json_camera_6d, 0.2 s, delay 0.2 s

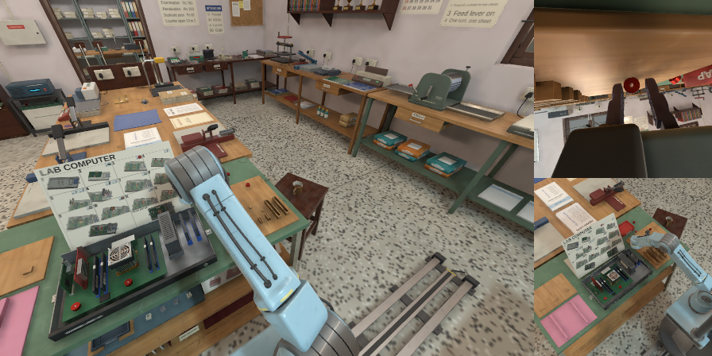R -185 101 907, 42 27 86, -77 -39 50, 29. Base. Camera 667, 0 -79 -62
{"arm": {"position": [-0.185, 0.101, 0.907], "rotation": [-0.475, 0.879, -0.045, -0.770, -0.391, 0.503], "gripper": 0.029}, "base": [0.000, 0.000, 0.000]}

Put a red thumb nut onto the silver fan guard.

{"arm": {"position": [-0.187, 0.103, 0.909], "rotation": [-0.475, 0.879, -0.045, -0.771, -0.391, 0.502], "gripper": 0.029}, "base": [0.000, 0.000, 0.000]}
